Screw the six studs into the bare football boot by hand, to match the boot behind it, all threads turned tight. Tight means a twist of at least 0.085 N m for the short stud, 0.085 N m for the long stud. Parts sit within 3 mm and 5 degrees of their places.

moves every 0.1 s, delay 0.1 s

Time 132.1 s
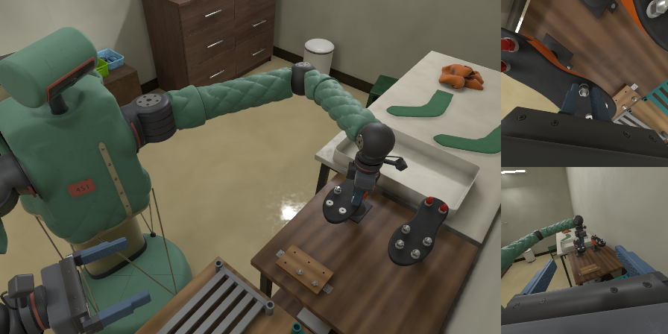C544 R454625323585507553553491416110e338724276 L575687413500600500483500401024e543658533

L498497501500443500500
L498498501500444500500e502499495
L499498500500445500500
L499498500500450500500
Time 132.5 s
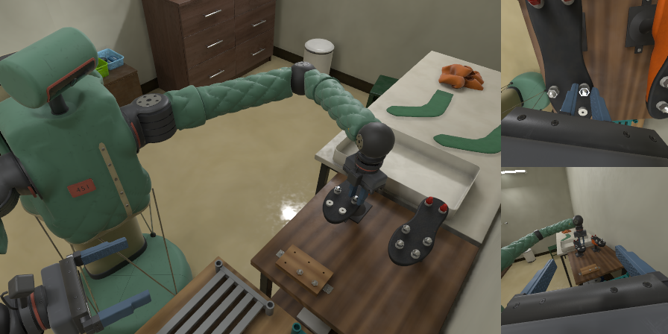C544 R454625323585507553553491416110e338724276 L575687413500600500551500414024e543658533

L498498500500457500483
L499498500500469500500
L499498500500482500500
L499498500500496500500
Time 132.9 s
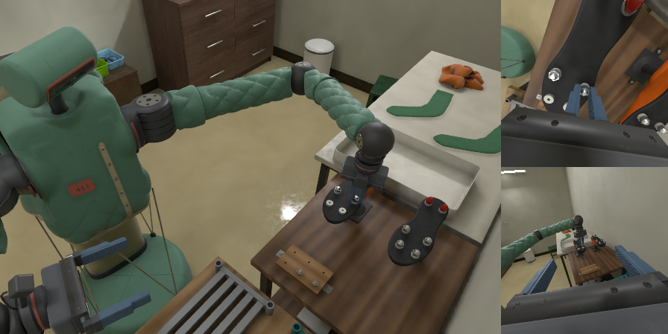C544 R454625323585507553553491416110e338724276 L575686414500600500591500459015e543658533

L499498500500509499500e502497494
L499498500500524499500
L499498500500536500500
L499498500500545500500
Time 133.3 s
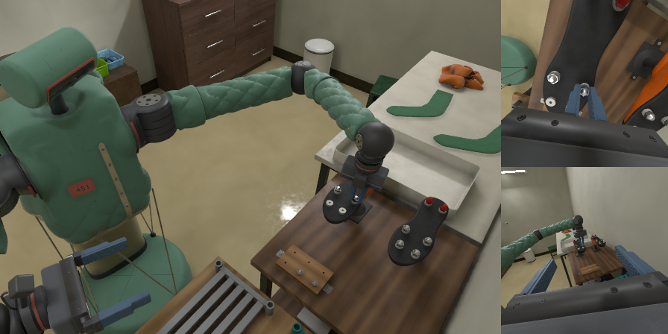C544 R454625323585507553553491416110e338724276 L575686414500600500583500445015e543657533

L499498500500553499500
L499498500500557499500e502500495
L499498500500556500500
L499498500500557500500
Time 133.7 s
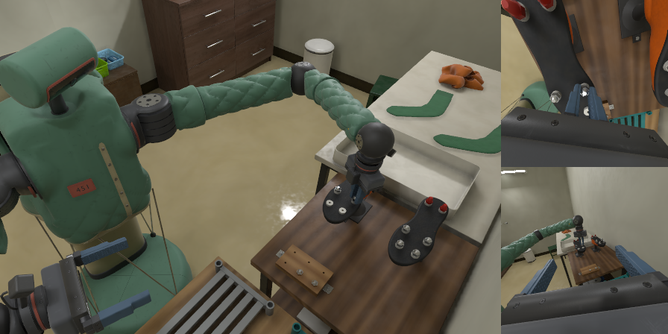C544 R454625323585507553553491416110e338724276 L575686414500600500523500403015e543658533

L499498500500556500500
L499498500500556499500e502500495
L499498500500557499500
L499498500500556500500
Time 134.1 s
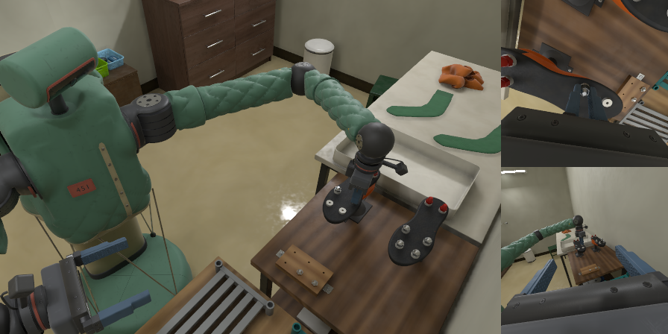C544 R454625323585507553553491416110e338724276 L575687413500600500446500416015e543658533

L499498500500557500500e502500495
L499498500500558500500
L499498500500556500500
L499498500500556500500
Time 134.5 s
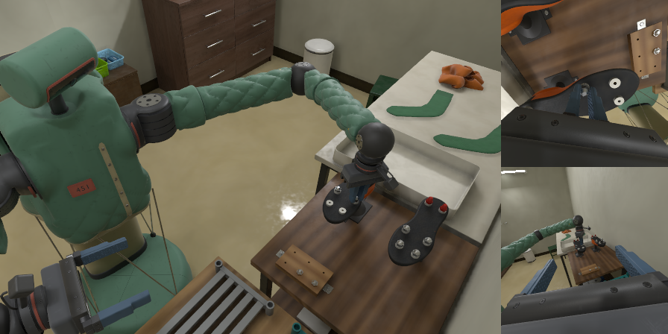C544 R454625323585507553553491416110e338724276 L575687413500600500402500482015e543658533

L499498500500556500500e502500495
L499498500499556500500
L500498500499557500500
L500498500500557500500
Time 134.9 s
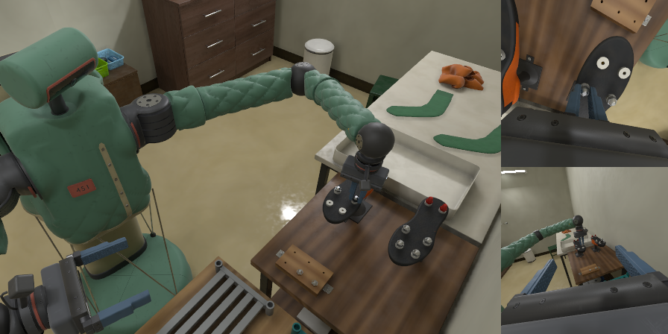C544 R454625323585507553553491416110e338724276 L575687413500600500413500550015e543658533

L500498500500557499500e502499495
L500498500500556499500
L500498500500556499500
L500498500500556499500
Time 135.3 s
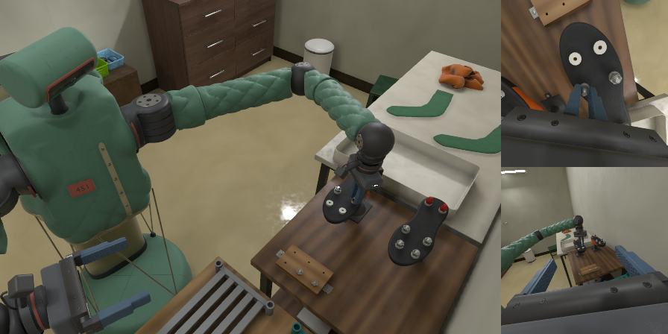C544 R454625323585507553553491416110e338724276 L575687413500600500487500599015e543658533

L500498500500556499500
L500498500500550499500e502498494
L500498500500543500500
L500498500500531500500
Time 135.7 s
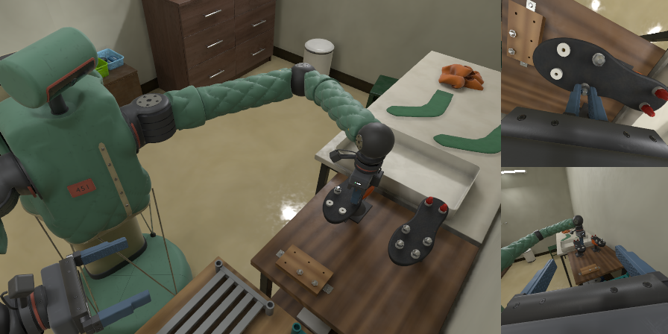C544 R454625323585507553553491416110e338724276 L575687414500600500558500581015e543659533

L500498500500519499500
L500498500499509499500
hold
hold
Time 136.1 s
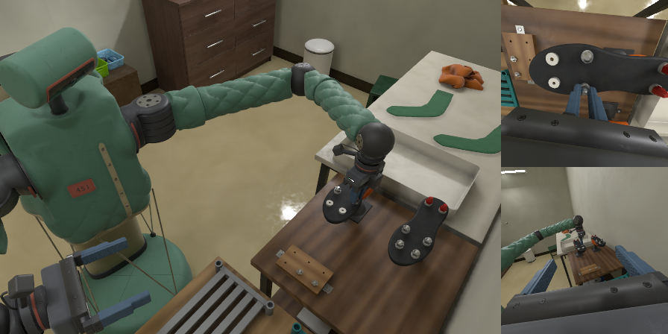C544 R454625323585507553553491416110e338724276 L575687414500600500576500564015e543659533

L500498500500494499510
L500498500500487499509
L500498500500475499500
L499498500500464500500
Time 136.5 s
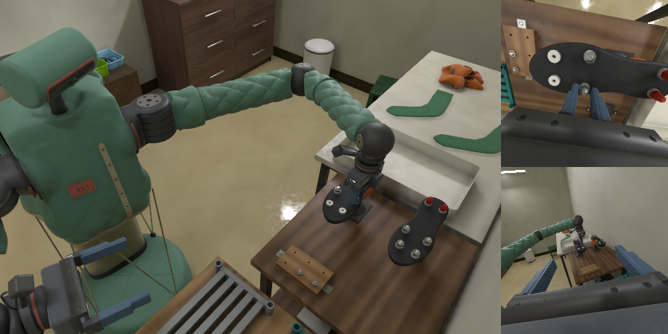C544 R454625323585507553553491416110e338724276 L575687414500600500568500573024e543659533

L498498500500454500500
L498498500500447500500e502499495
L498498500500444500500
L498498500500445500500
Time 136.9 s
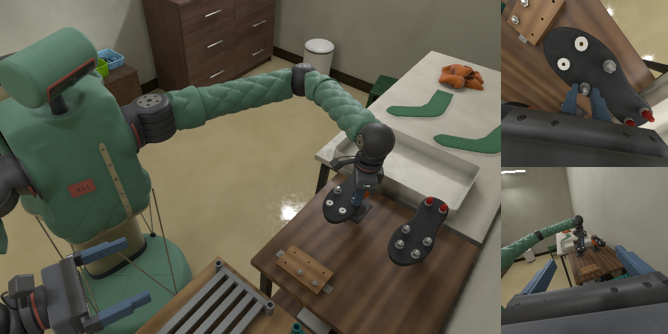C544 R454625323585507553553491416110e338724276 L575687413500600500507500600024e543659533

L498498500500443500500
L499498500500443499500e502499495
L499498500500444499500
L499498500500444500500
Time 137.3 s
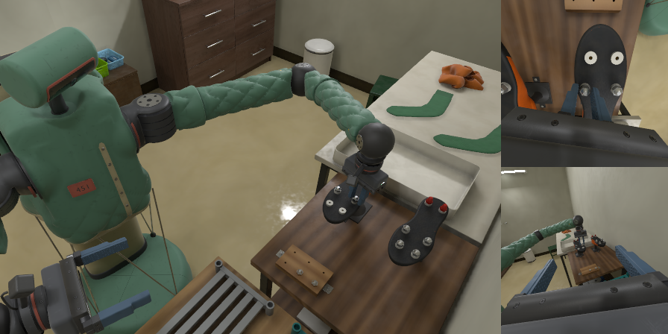C544 R454625323585507553553491416110e338724276 L575687413500600500433500574024e543659533

L498498500499443500500e501499497
L499498500499444500500
L499498501500443500500
L499498500500443500500
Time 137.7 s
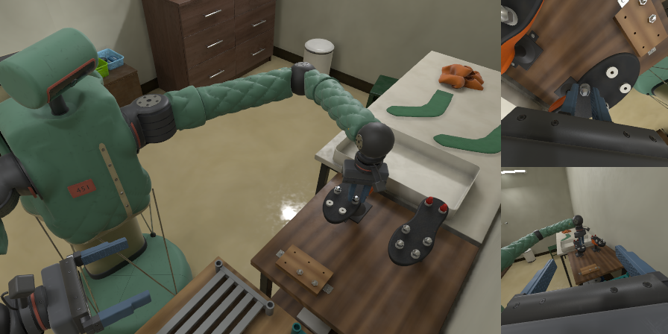C544 R454625323585507553553491416110e338724276 L575687413500600500400500501024e543658533

L498498500500445500500
L498498500500443500500e502498495
L498498500500443500500
L499498500500444500500
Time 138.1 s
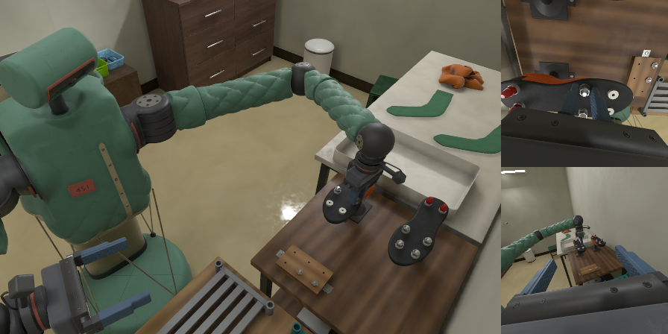C544 R454625323585507553553491416110e338724276 L575687413500600500423500436024e543658533

L499499500500443500500
L499498500500443500500e502499495
L498498500500443500500
L498497500500444500500
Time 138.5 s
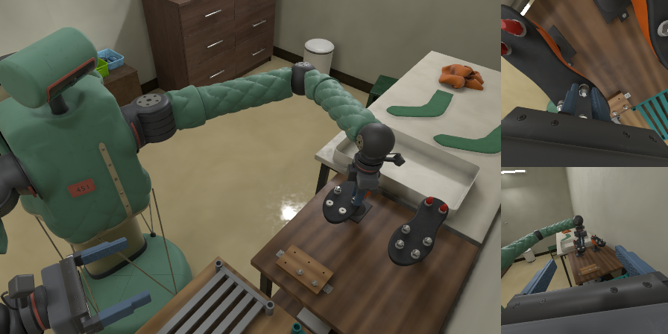C544 R454625323585507553553491416110e338724276 L575687413500600500503500400024e543658533

L498498500500443500500
L499498500500445500500e502499495
L499498500500450500500
L499498500500457500483
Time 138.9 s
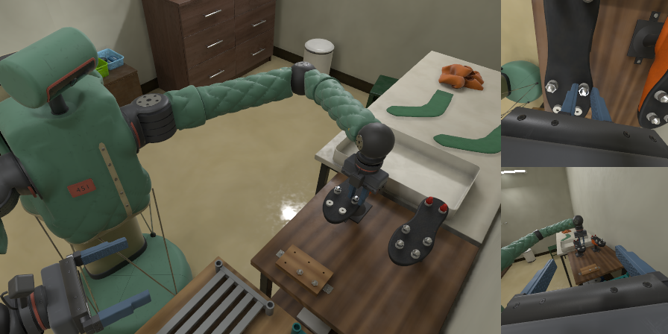C544 R454625323585507553553491416110e338724276 L575687413500600500567500426024e543658533

L498499500500470500500
L499498501500482500500
L500498500500497500500
L500498500500509499500
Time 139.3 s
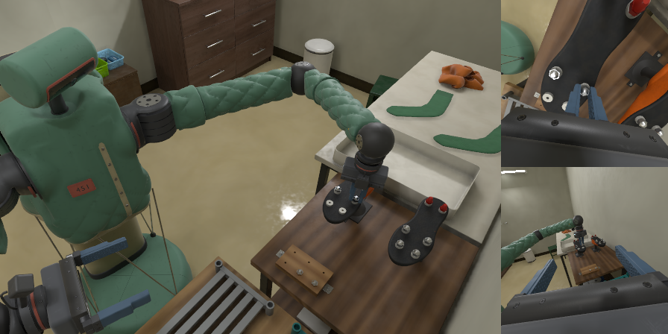C544 R454625323585507553553491416110e338724276 L575687413500600500593500464015e543658533

L499498500500523499500
L500498500500535500500e502499495
L500498500500547500500
L500498500500554499500
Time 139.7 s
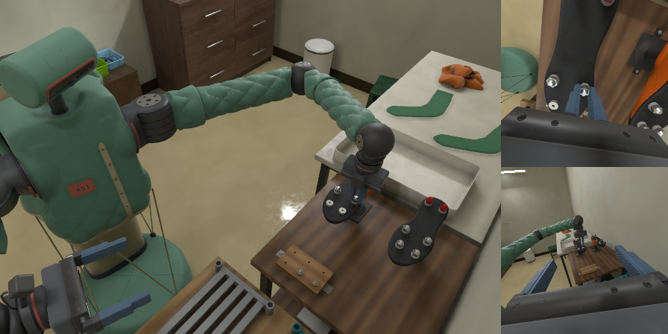C544 R454625323585507553553491416110e338724276 L575687413500600500580501440015e543658533

L500498500499556499500e502500495
L500498500499557499500
L500498500500558499500
L500498500500558499500
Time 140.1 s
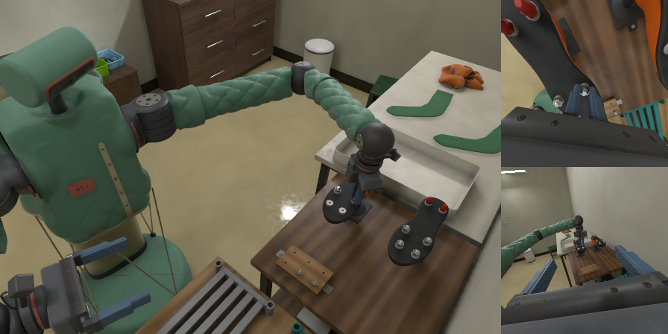C544 R454625323585507553553491416110e338724276 L575687413500600500503500400015e543657533

L500498500500556499500e501499497
L500498500500557499500
L500498500500558499500
L500498500500558500500
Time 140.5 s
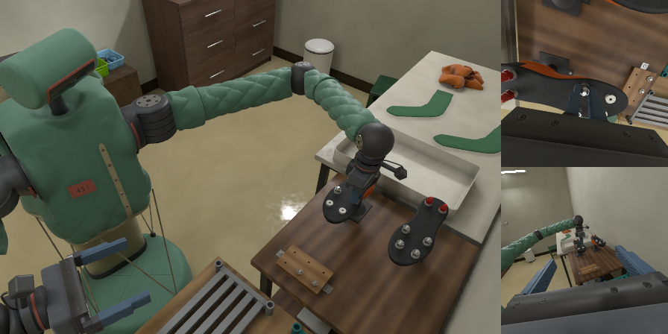C544 R454625323585507553553491416110e338724275 L575687414500600501431500428015e543658533

L500498499499559500500
L500498499499558500500e502499495
L500498500499558499500
L500498500500558499500
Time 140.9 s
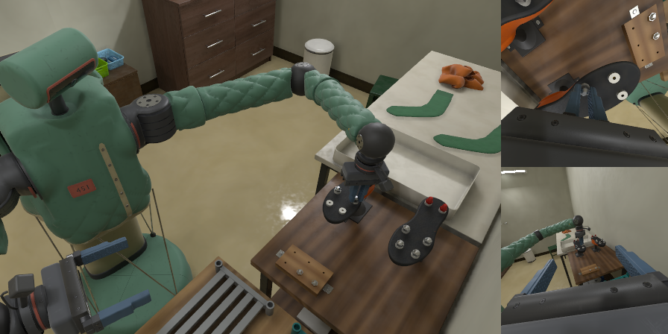C544 R454625323585507553553491416110e338724275 L575687414499600500400499491015e543658533

L499498500500557499500
L499498499500558499500
L499498499500558500500e502498495
L499498500500557500500
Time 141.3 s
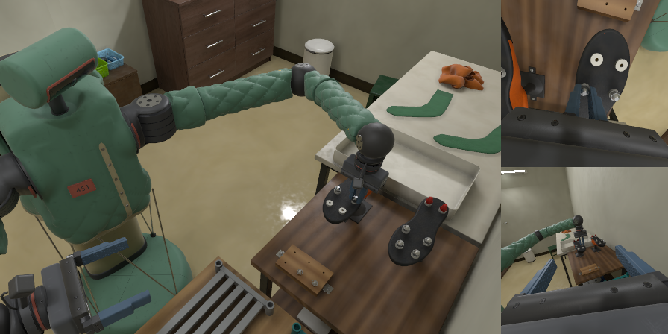C544 R454625323585507553553491416110e338724276 L575687414500600500432500573015e543659533

L499498500499558500500
L499498500500557500500
L499498500500557499500
L499498500500556499500
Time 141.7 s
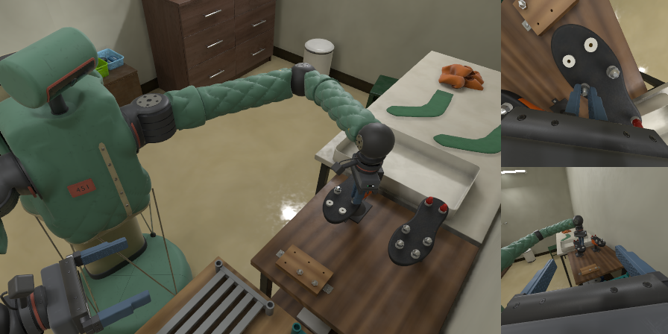C544 R454625323585507553553491416110e338724276 L575687413500600500507500600015e543659533

L499498500500551500500e502500495
L499498500500543500500
L499498500500530500500
L499498500500519500500
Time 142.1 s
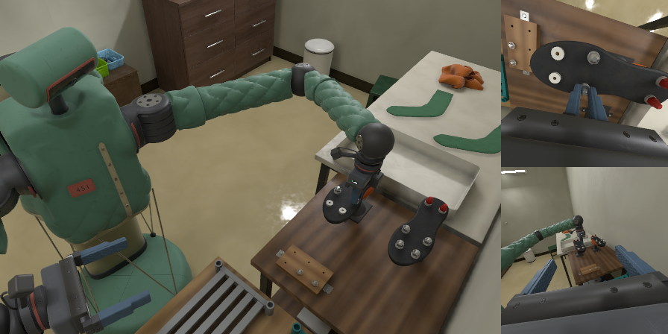C544 R454625323585507553553491416110e338724276 L575687413500600500568500573015e543659533

L499498500500509499500
hold
hold
L499498500500494500510
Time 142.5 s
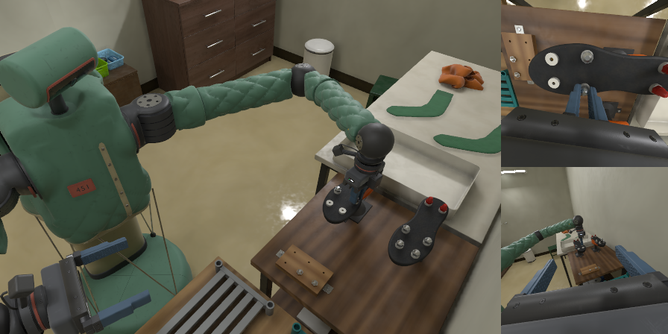C544 R454625323585507553553491416110e338724276 L575687413500600500576500565015e543659533

L499498500500487500509
L499498500499476500500
L499498500499465500500e501498497
L499498500500455500500
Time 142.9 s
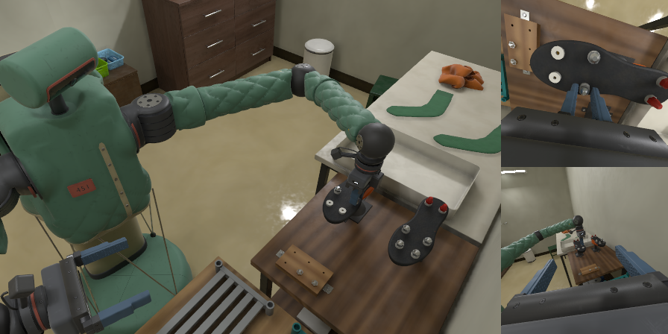C544 R454625323585507553553491416110e338724276 L575687413500600500558500581024e543659533

L499497500500448500500
L498498500500444500500
L498498500500442500500
L498499500500443500500e502497494
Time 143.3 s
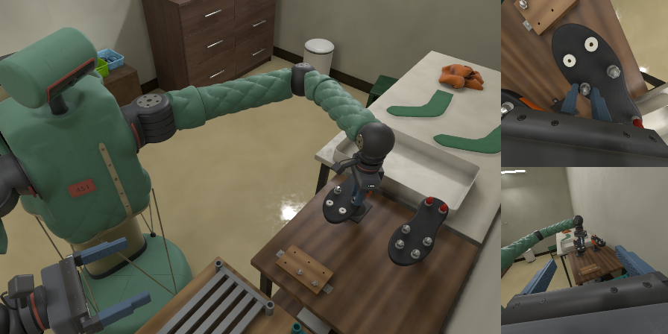C544 R454625323585507553553491416110e338724276 L575687413500600500497500600024e543659533

L499498500500443500500
L499497501500443500500
L499498500500444500500
L499499500500444500500
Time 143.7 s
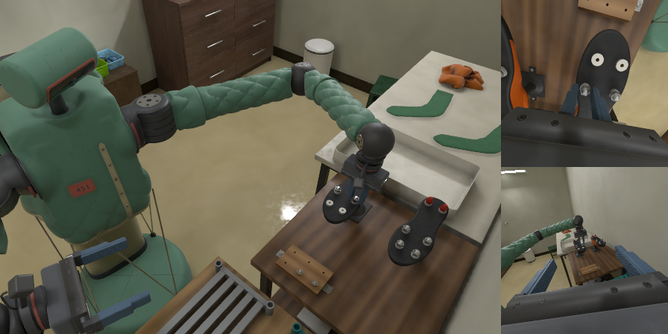C544 R454625323585507553553491416110e338724276 L575687413500600500425500566024e543658533

L498498500500443500500e502499495
L498498500500444500500
L498498500500444500500
L499499500500443500500
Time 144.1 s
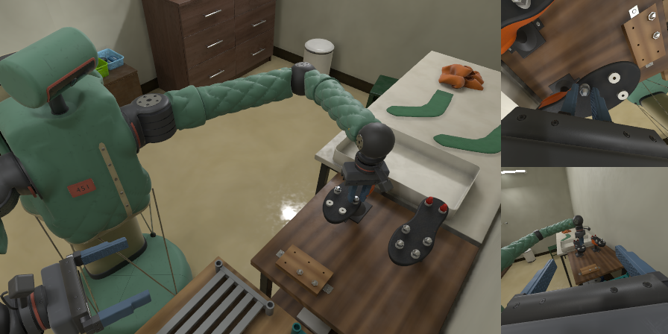C544 R454625323585507553553491416110e338724276 L575687413500600500402500482024e543658533

L499498500500444500500e502499495
L499498500500444500500
L498497500500443500500
L498498500500444500500
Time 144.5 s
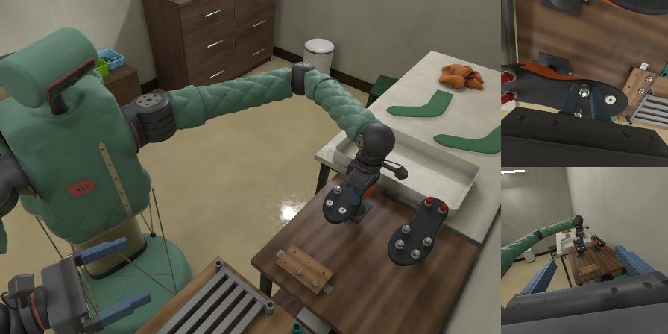C544 R454625323585507553553491416110e338724276 L575687413500600500446500416024e543658533

L499498500500443500500e502499495
L499498501500444500500
L498498501500444500500
L498498500500444500500e502497494
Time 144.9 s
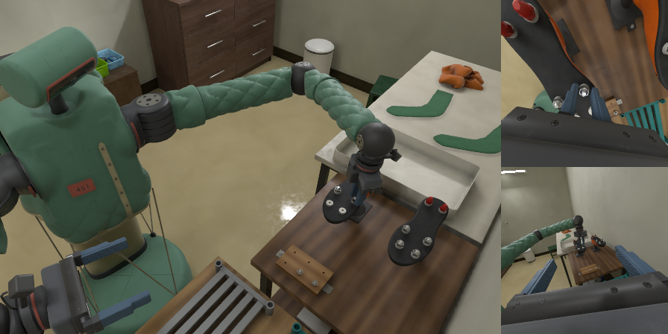C544 R454625323585507553553491416110e338724276 L575687413500600500524500403024e543658533

L499498500500445500500
L499497500500450500500
L498498500500458500483
L499498500500470500500
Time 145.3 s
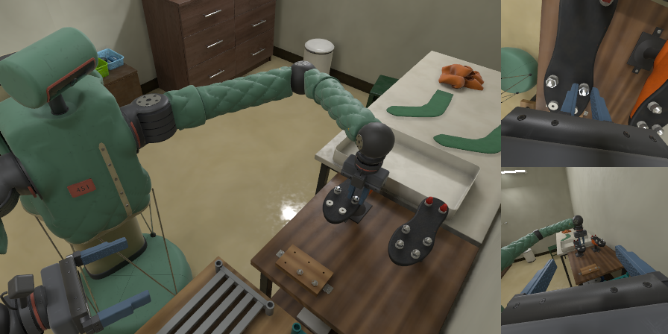C544 R454625323585507553553491416110e338724276 L575687413500600500583500445024e543657533

L499499500500482500500
L499499500500496500500
L499499499500509500500
L499499499500523500500
